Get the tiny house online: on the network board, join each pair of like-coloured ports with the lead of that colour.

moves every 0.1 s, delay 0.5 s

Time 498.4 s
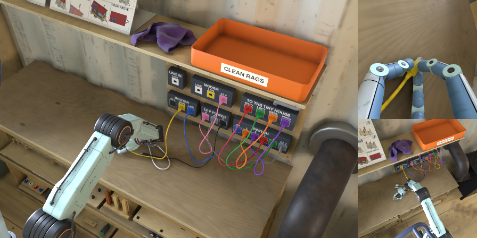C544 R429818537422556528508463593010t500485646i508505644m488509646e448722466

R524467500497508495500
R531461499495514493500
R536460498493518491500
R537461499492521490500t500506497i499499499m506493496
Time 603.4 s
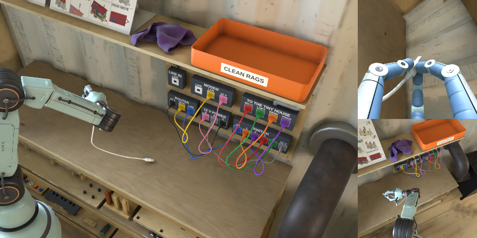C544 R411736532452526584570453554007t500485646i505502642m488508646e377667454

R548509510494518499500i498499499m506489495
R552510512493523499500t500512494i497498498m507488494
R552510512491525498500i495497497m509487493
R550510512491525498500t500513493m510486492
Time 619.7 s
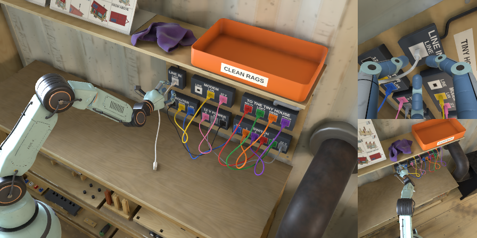C544 R490752558551511586573442464033t500475647i521512647m479512646e404686473

R495520479477489502500
R497519481478489502500
R497519483478489501500
R497520484478489501500
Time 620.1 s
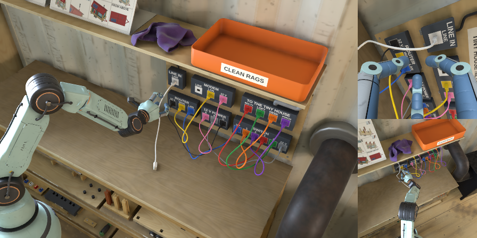C544 R483758542540531586577437487031t500476647i521512647m479512647e400680465

R496520484478489502500
R496522484477488502500
R497523484476488502500
R497524484476489502500
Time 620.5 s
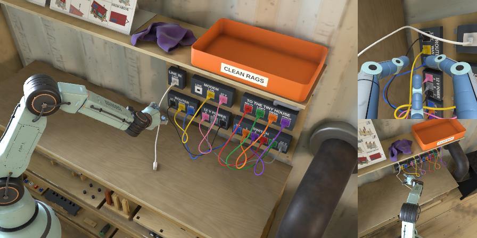C544 R481768533525559576577440521031t500476647i521512647m479512647e400679462

R497525484477489501500
R497528484477488501500
R497531483477488501500
R497533483479490501500
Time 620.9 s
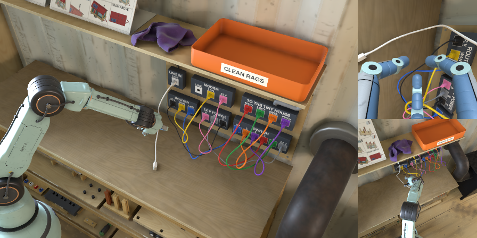C544 R479777525513582556572454551031t500476647i521512647m479512647e402681464

R497533484482492501500
R498530487489495501500
R498524491
R499514495499499500500
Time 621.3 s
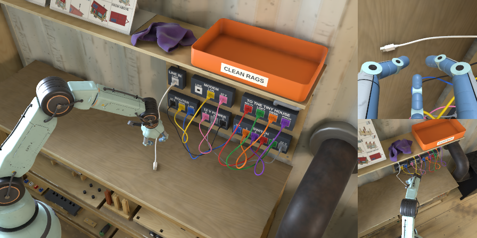C544 R478789517504596526562477575031t500476647i521512647m479512647e407686469

hold
hold
hold
R498509500500493500500
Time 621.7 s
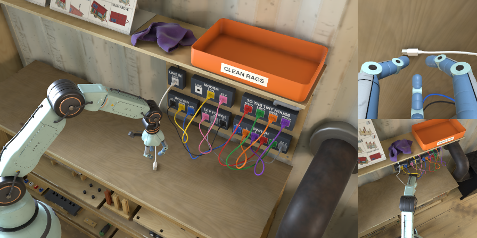C544 R477803510501600501553498585031t500477647i521512647m479512647e412694475

R497518500500487500500
R497523500500491500500
R499522500
R500518500
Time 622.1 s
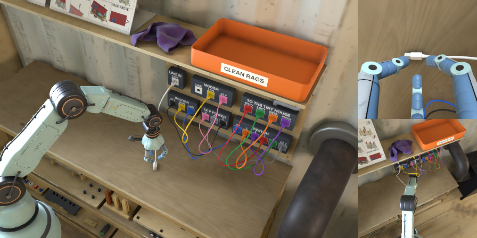C544 R477807508501600501552499585031t500476647i521512647m479512647e413695475

R500511500
R500505500
hold
hold
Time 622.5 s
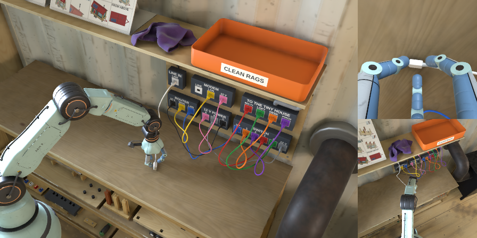C544 R475814508501600500541499591031t500477647i521512647m479512647e415697476

R501501502t500506500i494497500m506497500
R502502504t500512500i489494500m511494500
R502502503t500512500i489494500m511494500
Rt500502498i496498497m505498497
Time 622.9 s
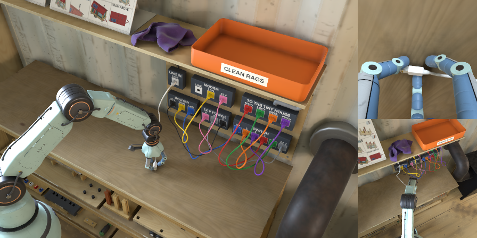C544 R476819508501600500541499591031t500477647i521512647m479512647e417700477

Rt500507494i487494491m513494491
Rt500514490i479490484m522489484
Rt500512493i481492488m519490488
R499500501t500506497i486497493m515493492
R498498504499505500500i487499494
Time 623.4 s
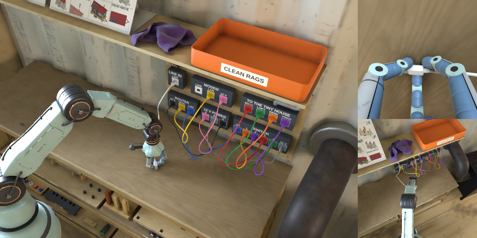C544 R476818510501600501541499591018t500484648i515508648m484508648e417701478

R496496507499510500500i486499494
R494495510500513500500
R493495512500515500500i486500494
R493495513500517500500m515492491
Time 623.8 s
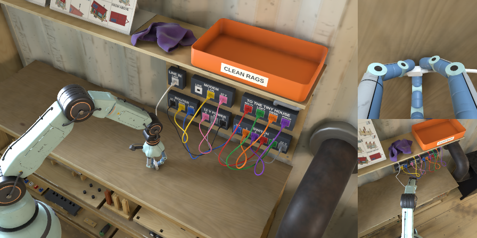C544 R476819510501600501541499591013t500487644i514504644m485508645e417701478

R493495514500518500500
R492496515500519500500
R491496516500521500500
R491496518500522500500t500506497i485499493m517492490
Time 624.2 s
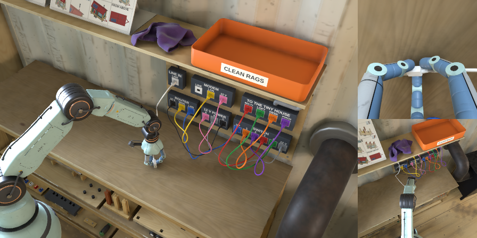C544 R475818512501600500552500585014t500486644i514505644m485508645e416701479

R490497519501523500500t500508496i482498491m519490489
R489498519501524500500t500510495i480497490m521489487
R490498519500524500500t500513493i480489487m522488486
R490498519500525501500t500513493
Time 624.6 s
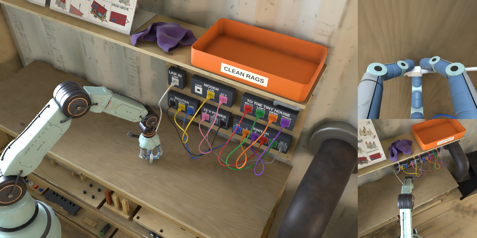C544 R471816518501600500573500568014t500486644i513506644m485508645e413700482

R489499520500525500500
R489499520500525500500
R490499520500526500500t500513493i481492488
R490499520500526500500
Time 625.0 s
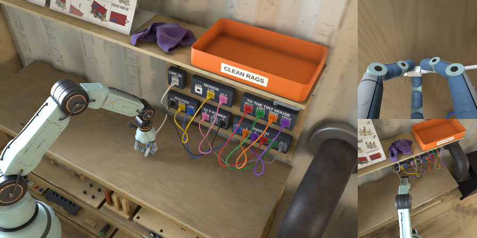C544 R467814526501600500592499539013t500487644i512506644m485507645e411700485

R489500520500526500500
R490501520500526500500
R490502519500525500500
R490502519501525500500
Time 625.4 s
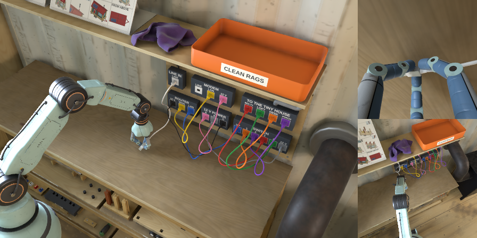C544 R462814535500600500600500502012t500487644i512504644m485507645e408701489

R490502518501524500500
R490502518500524500500
R491503517500523500500
R491504516500522500500
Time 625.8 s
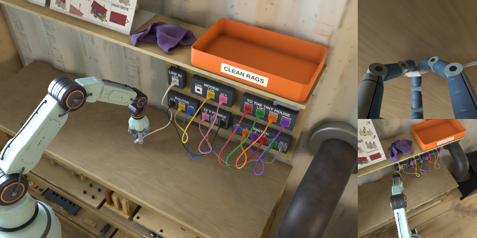C544 R458814544500600500593500463012t500487644i512504644m485507645e406703493

R491504515500522500500
R492505514500521500500t500511494i483493490m521490488
R493505513500519500500t500507497i487496494m516492492
R494505511500517500500
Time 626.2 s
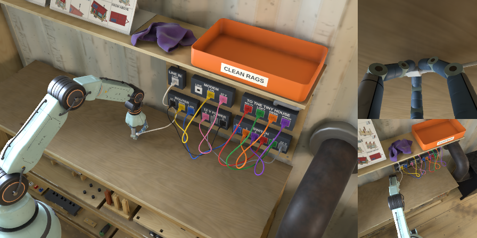C544 R453814552500600500573500432012t500487644i512504644m485507645e404706497

R494506510500515500500
R495507509500514500500t500508496m517492491
R496507507500512500500t500509496i486495492
R498504503500507500500
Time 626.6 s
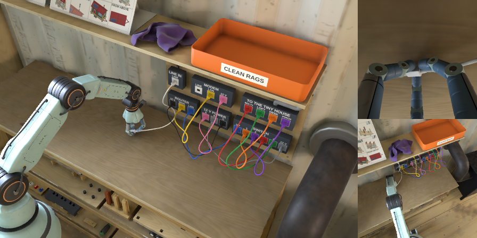C544 R449816559500600500547500412012t500487644i512504644m485507645e403709501

R499504501t500510495i483494490m518489490
Rt500512494i481492489m520488488
Rt500513493i479491487m522486487
hold
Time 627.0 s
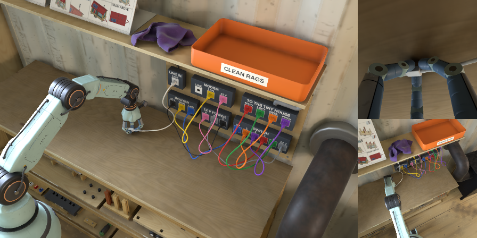C544 R447819563500600500524500403012t500487644i512504645m485508645e402712504

R500502502t500507496i486495492m516490491
R501500503t500496500i498503499m503497498
Rt500488502i507508502m494502501
Rt500488502i509509502m493504501
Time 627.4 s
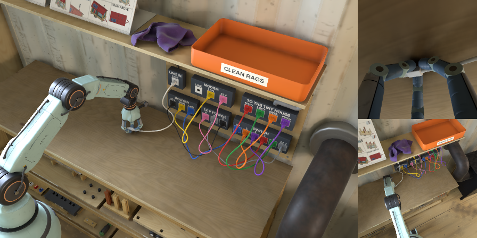C544 R446819564500600500518500402012t500488644i513504644m486509645e402713504

Rt500489503i509509502m492504502
R500499500t500493502i508507502m494504502
R500491499t500495502i506505502
R501483499500499499500i504503501m499501500
